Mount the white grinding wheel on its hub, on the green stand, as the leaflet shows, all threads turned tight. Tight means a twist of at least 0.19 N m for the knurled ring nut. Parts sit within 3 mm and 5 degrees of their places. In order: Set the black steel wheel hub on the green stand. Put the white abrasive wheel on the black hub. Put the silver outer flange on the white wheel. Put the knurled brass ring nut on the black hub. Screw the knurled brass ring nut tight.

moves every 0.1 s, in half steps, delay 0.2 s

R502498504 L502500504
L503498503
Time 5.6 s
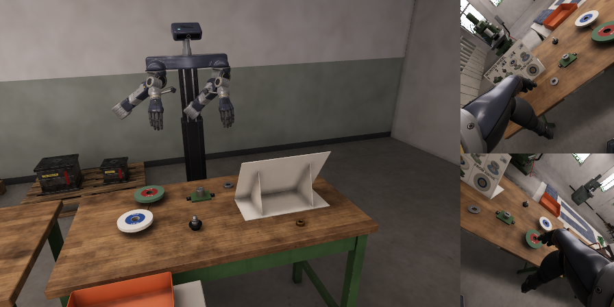C522 R402612644500600500518500402096t515488623i521606624m504606625r487607622l472604602e333601692 L488617665500600500481500598096t515512623i521394624m504394625r487393622l472396602e436612724

L503494500497498500500
L505486497493496502500e508502494
L509478492490496502500e513504488
L512470489489494504500e517504483
L515462486485492505500e523506480
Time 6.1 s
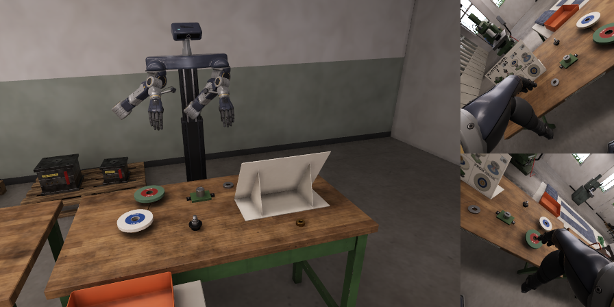C522 R402612644500600500518500402096t515488623i521606624m504606625r487607622l472604602e333601692 L489616664500600498480502598096t515512623i521394624m504394625r487393622l472396602e436612723

L516456485480490504500e528508480
L516448485478490504500e531508477
R502498501 L516440485478490504500e538508475
L518436486475490505500e544508474
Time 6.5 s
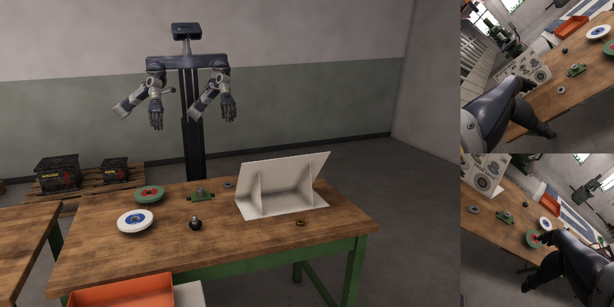C522 R402612644500600500518500402096t515488623i521606624m504606625r487607622l472604602e333601692 L492607659497599485473514595096t515512623i521394624m504394625r487393622l472396602e443614718

L515434489473490506500e548512476
L509432492473492506500e554512475
L507432495473494506500e559512478
L501434498473496506500e565512480
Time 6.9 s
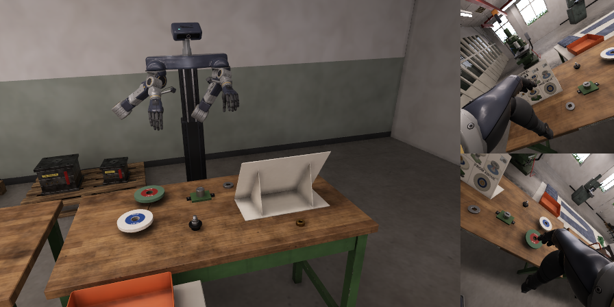C522 R402612644500600500518500402096t515488623i521606624m504606625r487607622l472604602e333601692 L494592655496594466465530589096t515512623i521394624m504394625r487393622l472396602e453616712

L496438502476500506500e568512483
L490446505479502506500e571512485
L482456508482504505500e575514494
L478466510485506505500e578512499
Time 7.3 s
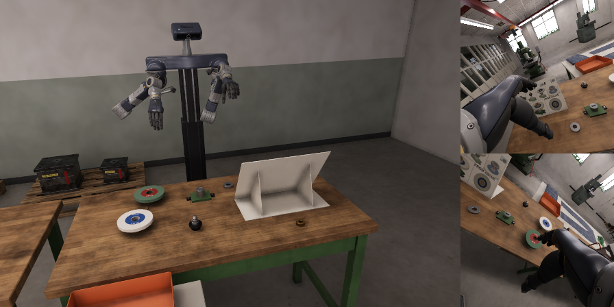C522 R402612644500600500518500402096t515488623i521606624m504606625r487607622l472604602e333601692 L494578654493586449462545581096t515512623i521394624m504394625r487393622l472396602e468618708

L474474509489508506500e578510502
L468484506495510506500e579506500
L466492502498512506500e581500505
L466500497500514503500e581496507
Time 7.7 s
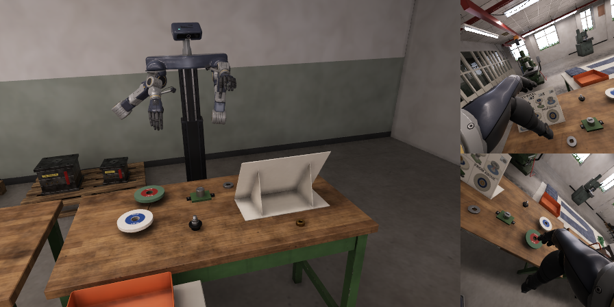C522 R402612644500600500518500402096t515488623i521606624m504606625r487607622l472604602e333601692 L488571655487580442464551578096t515512623i521394624m504394625r487393622l472396602e485620707

L466504494504514501500e581492507
L467510492506514500500e581482510
L470516492508514497500e581476510
L474524493511512494500e577472512
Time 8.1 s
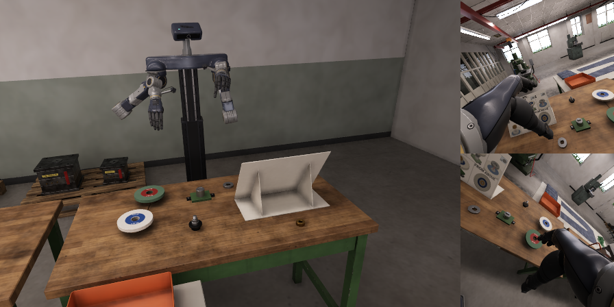C522 R402612644500600500518500402096t515488623i521606624m504606625r487607622l472604602e333601692 L480571653481581445471549582096t515512623i521394624m504394625r487393622l472396602e503617709

L480532496514510491500e575468515
L486540501516510488500e572466518
L493548505518508486500e569466521
L500554506518506486500e564466524
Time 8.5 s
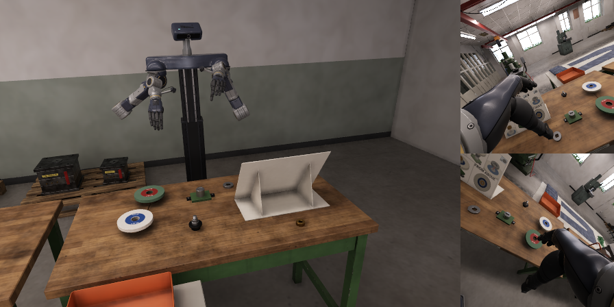C522 R402612644500600500518500402096t515488623i521606624m504606625r487607622l472604602e333601692 L475578652482587454481543588096t515512623i521394624m504394625r487393622l472396602e520611712

L508560509520504486500e560466529
L515564513523502489500e554466529
L522566517524498491500e549468532
L525564520522496493500e543472533
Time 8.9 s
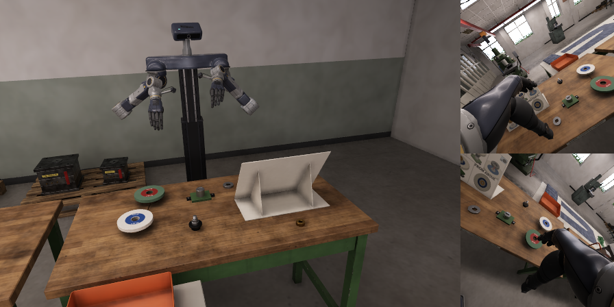C522 R402611644500600500518500402096t515488623i521606624m504606625r487607622l472604602e333601692 L475591654490594468489530595096t515512623i521394624m504394625r487393622l472396602e533603718

L526560522522496493500e537470530
L527556524521494494500e533472526
L528550522518494495500e530474526
L526542522517494496500e523478523
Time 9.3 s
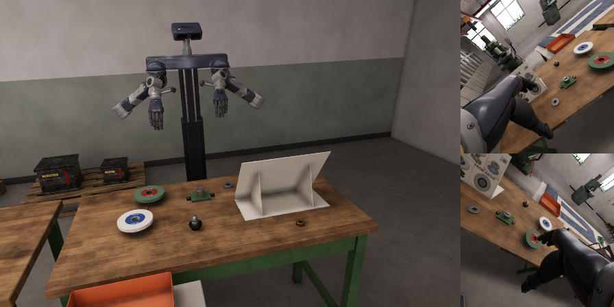C522 R402612644500600500518500402096t515488623i521606624m504606625r487607622l472604602e333601692 L481606658496599485487514598096t515512623i521394624m504394625r487393622l472396602e542597725

L523536520514494496500e517482517
L518530519513496498500e514486515
L514520515510496498500e511488509
L508510509e505496507
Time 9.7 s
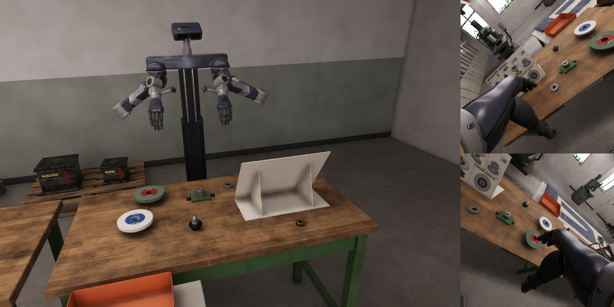C522 R402612644500600500518500402096t515488623i521606624m504606625r487607622l472604602e333601692 L487615663500600497483503598096t515512623i521394624m504394625r487393622l472396602e546593729

L503504505e500500503
L500500503500500500500e500498500
hold
hold
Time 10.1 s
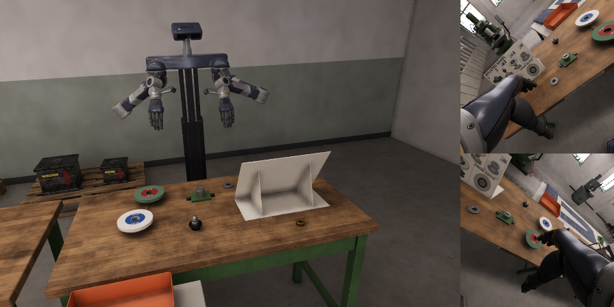C522 R402612644500600500518500402096t515488623i521606624m504606625r487607622l472604602e333601692 L488618664500600500481500598096t515512623i521394624m504394625r487393622l472396602e547592730

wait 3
L499498504
hold
L499498504
hold
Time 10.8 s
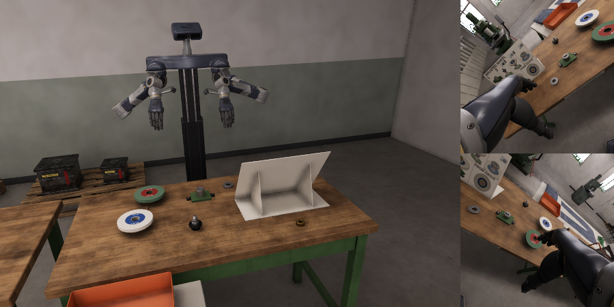C522 R402612644500600500518500402096t515488623i521606624m504606625r487607622l472604602e333601692 L488617664500600500481500598096t515512623i521394624m504394625r487393622l472396602e547592730

hold
hold
B504497500
B511492501
B519487502
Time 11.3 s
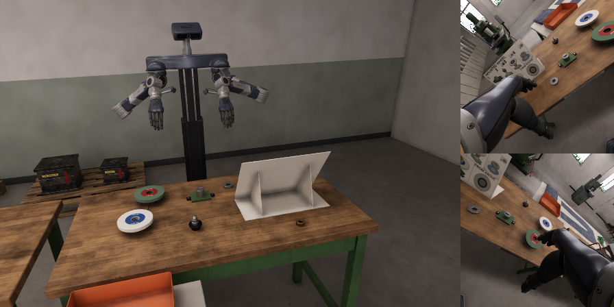C522 R402612644500600500518500402096t515488623i521606624m504606625r487607622l472604602e333601691 L488617665500600500481500598096t515512623i521394624m504394625r487393622l472396602e546592730

B526482503
B532477504
B538473504
B543470505
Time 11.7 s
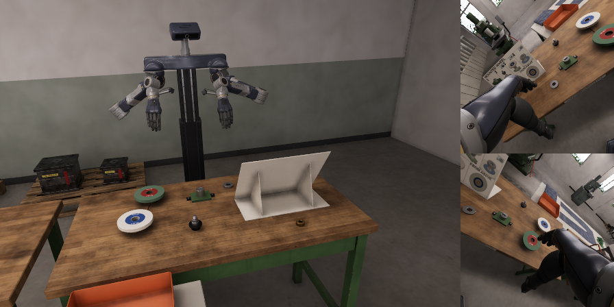C522 R399611636500600500519500402096t515488623i521606624m504606625r487607622l472604602e330600683 L486617657500600500481500598096t515512623i521394624m504394625r487393622l472396602e543592722

B547467505
B550464505
B553463506
B555462506
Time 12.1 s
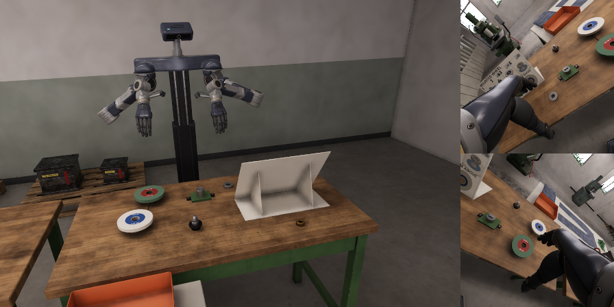C522 R390611612500600500521500402096t515488623i521606624m504606625r487607622l472604602e319600655 L476617634500600500479500598096t515512623i521394624m504394625r487393622l472396602e532592698

B555461506
B554461506
B553463506
B551464505
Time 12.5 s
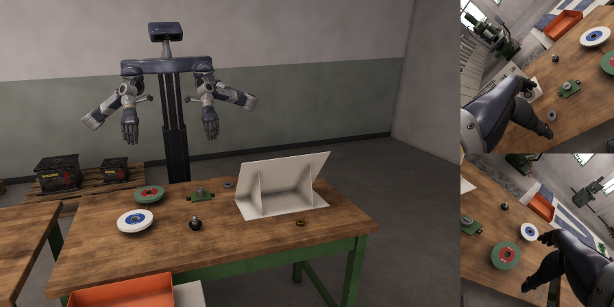C522 R381612584500600501522500403096t515488623i521606624m504606625r487607622l472604602e309600626 L466617608500600500477500597096t515512623i521394624m504394625r487393622l472396602e521592673

B548467505
B543470505
B538473504
B532477504
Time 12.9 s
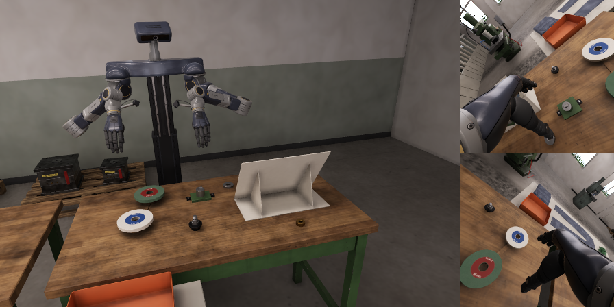C522 R373612559500600501524500403096t515488623i521606624m504606625r487607622l472604602e301601601 L458617584500600500476500597096t515512623i521394624m504394625r487393622l472396602e512592651

B526482503
B519487502
B512491501
hold
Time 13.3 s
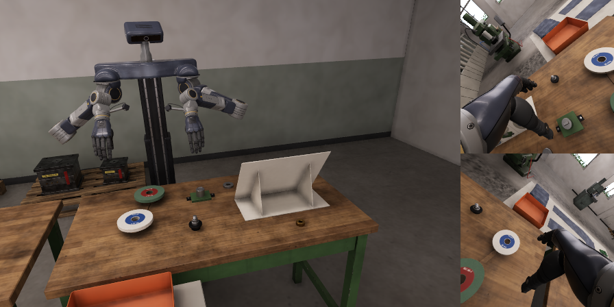C522 R368612543500600501525501403096t515488623i521606624m504606625r487607622l472604602e296601586 L453617570500600500475500597096t515512623i521394624m504394625r487393622l472396602e507592639

hold
hold
hold
Li501500500r500508501l500501501
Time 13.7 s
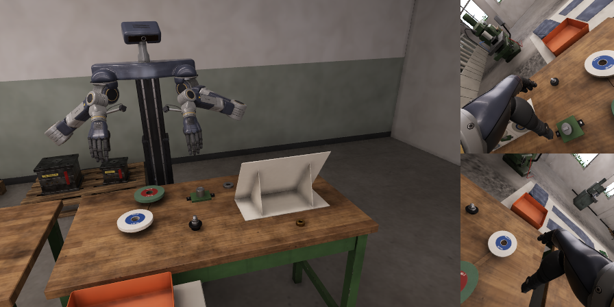C522 R367612541500600501525500403096t515488623i521606624m504606625r487607622l472604602e296601585 L452617568500600500475500597096t515512623i521394624m504394625r487393622l472396602e506592638

Li502500500m501500500r500538496l502520507
Lm502500500r502563471l505552498
Li502500500r502554450l507563471
Lr502528451l505542452
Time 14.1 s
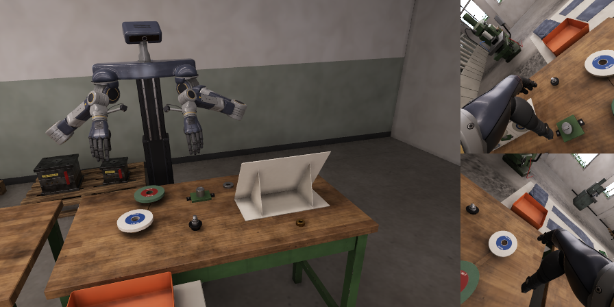C522 R368612541500600501525501403096t515488623i521606624m504606625r487607622l472604602e296601585 L453617568500600500475500597096t515512623i522395624m504394625r487418621l473407607e506592637

Lr501505472
Ll500500482
Lr500499497
Lr500500499l501500498
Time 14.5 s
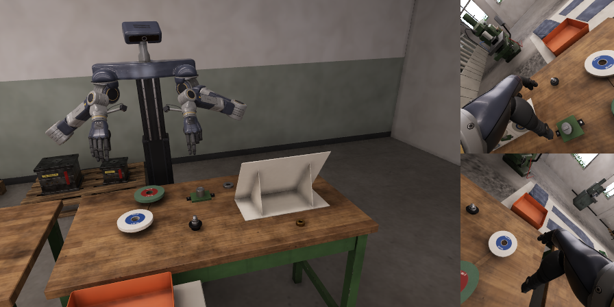C522 R368611542500600500525500403096t515488623i521606624m504606625r487607622l472604602e296601585 L452617568500600500475500597096t515512623i524395624m506394625r490460568l478461563e506592637

Ri501500500r500492501l500499501 Lr500500499
Ri502500500m501500500r500462496l502480507
Rm502500500r502437471l505448498
Ri502500500m502500500r502446450l507437471
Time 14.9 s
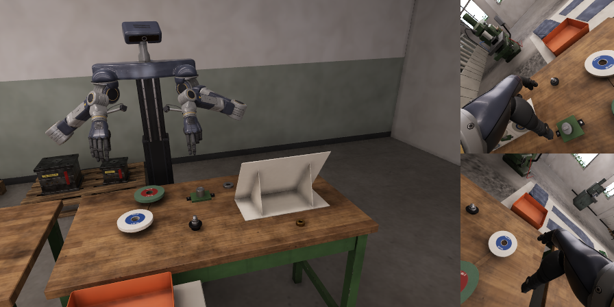C522 R368612541500600500525500403096t515488623i522605624m504606625r487602622l472603603e296601585 L452617568500600500475500597096t515512623i524395624m506394625r490460566l479461560e506592637

Rr502473451l505458452
Rr501495472
Rl500500482
hold
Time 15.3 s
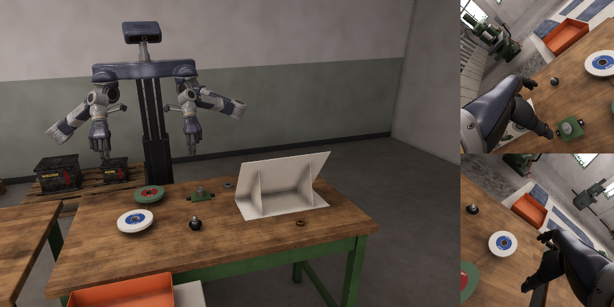C522 R368612541500600500525500403096t515488623i524605624m506606625r489540576l479538579e296601585 L452617568500600500475500597096t515512623i524395624m506394625r490460566l479461560e506592637

Rr500500498l501500498 L501508493500502500500t500492501i500511501m500508500
Rr500500499 L503524479500504500500t500488501i500515501m500512500
L505544461500508500500t500488501i500513500m500512500
L506558444500512500500t500495500i500504500m500510500
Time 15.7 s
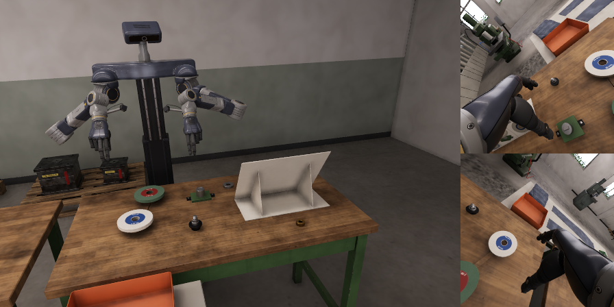C522 R368612541500600500525500403096t515488623i524605624m506606625r490540567l479539560e296601585 L453619566500600500476500597093t515508624i524401626m506398625r490460566l479461560e506593637

L507566437500514500500t500494500i500502500m500505500e488518492
L508568436497514500500t500496500i500502500m500501500e486516488
L508566436497512500500t500489501i500506500m500503500r500500498l500500498e485518484
L506566436499512502500t500496500i500501500m500502500r500500499l500500499e481516476
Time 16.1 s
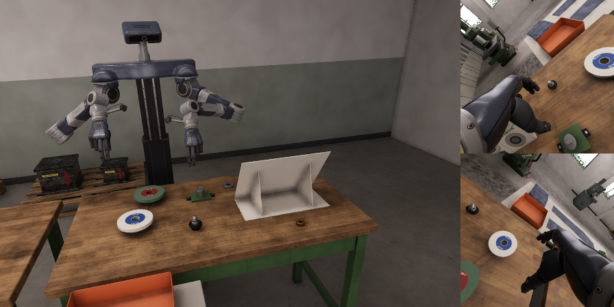C522 R368612541500600500525500403096t515488623i524605624m506606625r490540566l479539560e296600585 L454630556500600501483499599075t515499624i524409625m506409625r490460566l479461560e504596636

L507568434497514500500t500501500i500499500m500501500r500500501
L508568436497514500500r500500501l500500501
L508568436497514500500
L507566434497514500500
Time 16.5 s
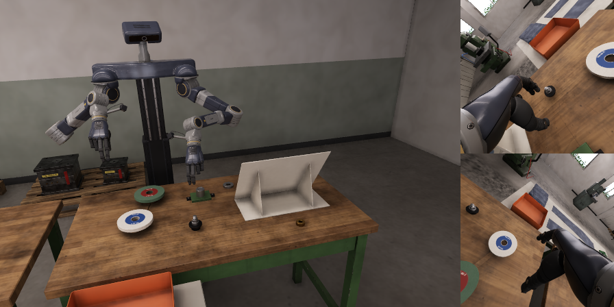C522 R368612541500600500525500403096t515488623i524605624m506606625r490540566l479539560e296600585 L456647539500600501494499600067t515494625i524412625m506411625r490460566l479461559e499600630

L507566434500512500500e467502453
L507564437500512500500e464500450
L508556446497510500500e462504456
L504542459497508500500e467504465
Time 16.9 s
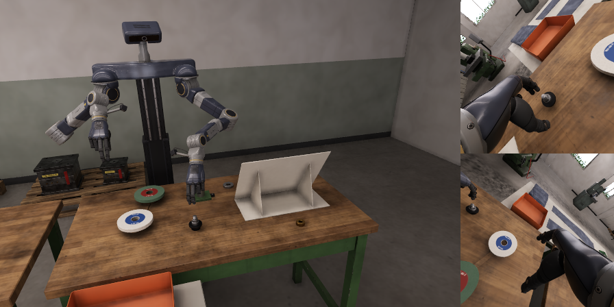C522 R368612541500600500525500403096t515488623i524605624m506606625r490540566l479539560e296601585 L458662525500600501504499600070t515496625i524411625m506411625r490460566l478461560e492601620

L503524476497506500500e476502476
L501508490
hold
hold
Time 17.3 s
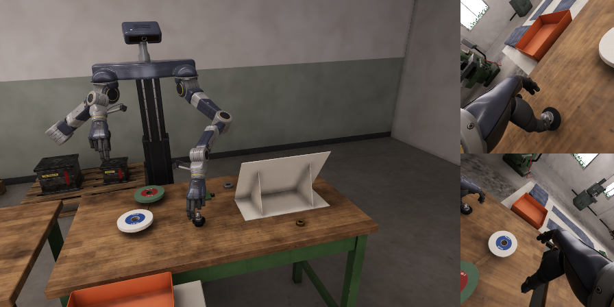C522 R368612541500600500525500403096t515488623i524605624m506606625r490540566l479539560e296600585 L459670517500600501510499599070t515496625i524411625m506411625r490460566l478461560e487602615

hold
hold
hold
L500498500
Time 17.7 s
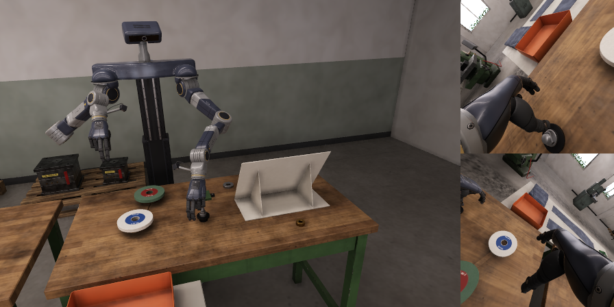C522 R368612541500600500525500403096t515488623i524605624m506606625r490540566l479539560e296601585 L459670516500600500510500600070t515496625i524411625m506411625r490460566l478461560e487602615

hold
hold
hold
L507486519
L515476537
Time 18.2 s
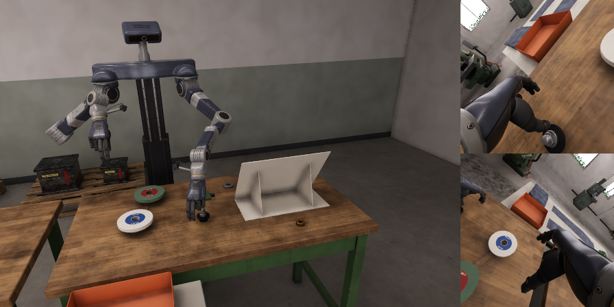C522 R368612541500600500525500403096t515488623i524605624m506606625r490540566l479539560e296600585 L459670516500600500510500600070t515496625i524411625m506411625r490460566l478461560e486602615

L525484556
L530500569
L527512558e524512548
L515516537e513506527
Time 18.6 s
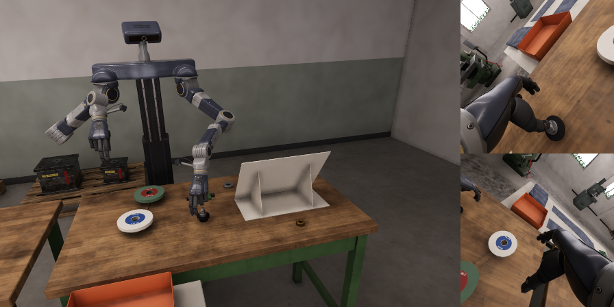C522 R368612541500600500525500403096t515488623i524605624m506606625r490540566l479539560e296601585 L463667525500600500510500600070t515496625i524411625m506411625r490460566l478461560e494604626

L505512518
hold
hold
hold
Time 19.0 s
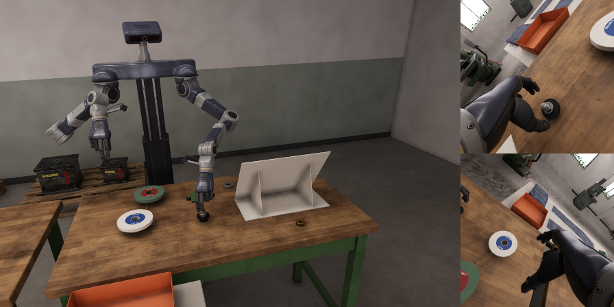C522 R368612541500600500525500403096t515488623i524605624m506606625r490540566l479539560e296601585 L466670532500600500510500600070t515496625i524411625m506411625r490460566l478461560e496605630

L500522503
L500546503
L500554503
L499550502
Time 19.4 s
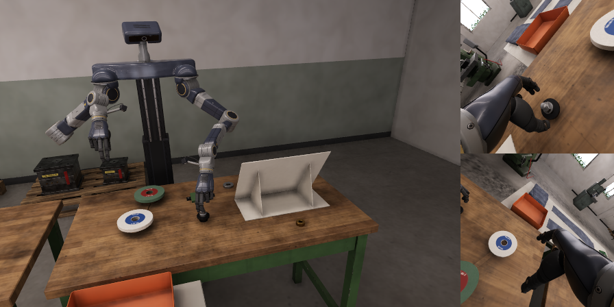C522 R368612541500600500525500403096t515488623i524605624m506606625r490540566l479539560e296601585 L466674532500600500510500600070t515496625i524411625m506411625r490460566l478461560e494607630

L499544502
L500538503
L500528503e489504491
L497520503e492500491
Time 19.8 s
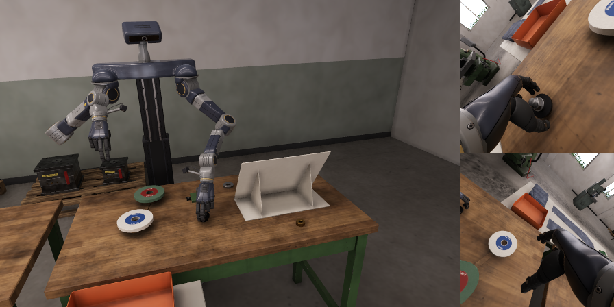C522 R368612541500600500525500403096t515488623i524605624m506606625r490540566l479539560e296601585 L466684532500600500510500600070t515496625i524411625m506411625r490460566l478461560e491611629

L500510503
hold
L502504504501500498500
Lm501499501
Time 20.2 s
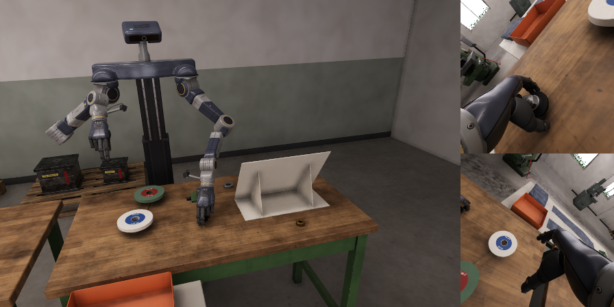C522 R368611542500600500525500403096t515488623i524605624m506606625r490540566l479539560e296600585 L466688531500600499510501600069t515496625i524411625m506411625r490460566l478461560e490611629

hold
hold
L499496504
L499486504m500500501
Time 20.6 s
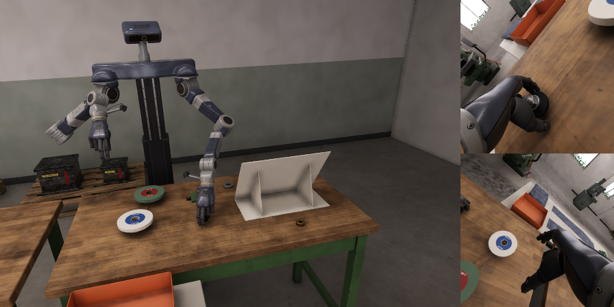C522 R368612541500600500525500403096t515488623i524605624m506606625r490540566l479539560e296600585 L466688531500600499510501600069t515496625i524411625m507412625r490460566l478461560e490611629

L500480503t500494500i500503500m500504499r500500499l500500499
L500480503t500487500i499507500m500508499r500500497l501500497
L499488504t500499500i500501500m500501500r500500501l501500500
Lt500503500r500500501
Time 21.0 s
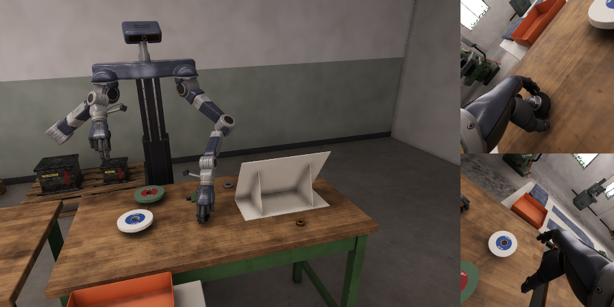C522 R368612541500600500525500403096t515488623i524605624m506606625r490540566l479539560e296600585 L466685532501600500510500600061t515491625i524414625m507415625r490460565l478461559e491610629

hold
L500498500t500496500i500505500m500505500
Lt500489500i500512500m500512500
Li500512500m500512500
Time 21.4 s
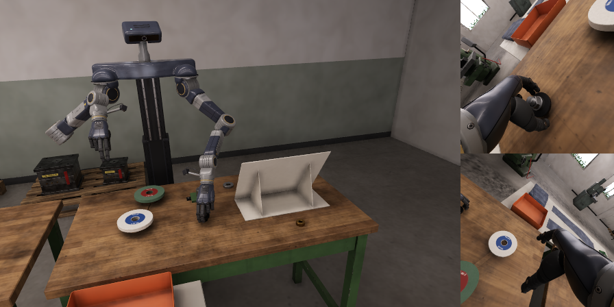C522 R368612541500600500525500403096t515488623i524605624m506606625r490540566l479539560e296600585 L466684532500600500510500600063t515493625i524414625m507414626r490460566l479461559e491610629

Lt500494500i500507500
Lt500490498i499504499m500504498r500500499l500500499
Lt501477496i499509499m499509497r500500497l500500498
Lt502467492i498514497m499514495l501500497
Lt503469493r500500497
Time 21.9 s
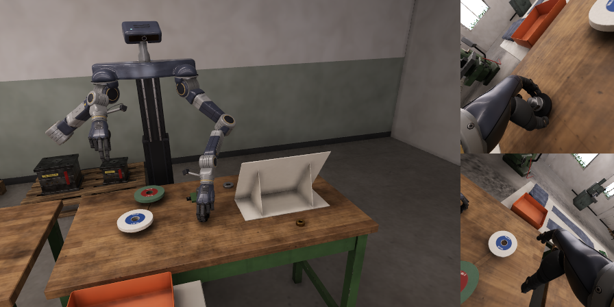C522 R368612541500600500525500403096t515488623i524605624m506606625r490540566l479539560e296600585 L466684531500600500510500600052t515488624i524421625m507421626r490460565l479461559e491610629

Lt503467492i498518497m500517495r500500497l501499497
Lr500500497
Lr500500497l500500498
L500494503r500500497l500500498
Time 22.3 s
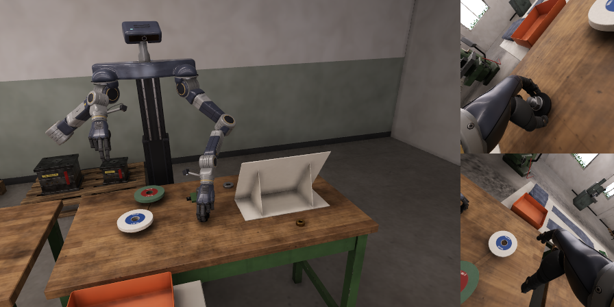C522 R368612541500600500525500403096t515488623i524605624m506606625r490540566l479539560e296600585 L466684532500600500510500600050t515486624i524421625m506421625r490460562l479461555e491610629

L500472503
L498446506500502500500
L496426520500512500500t502467492r500499498l500499498e532472515
L492420536500522500500e540468524
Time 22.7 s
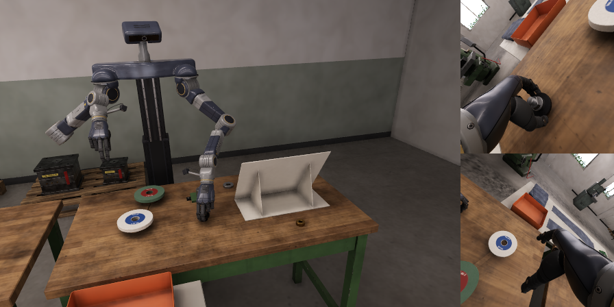C522 R368612541500600501525500403096t515488623i524605624m506606625r490540566l479539560e296600585 L466681532500600500510500599050t515486624i524421625m506421625r490460559l479460553e493609630

L492440549500530500500e535474533
L491466556500534500500r499499499l500499499e527482537
L490482557500536500500e521488537
L488490556502536501500e516492533
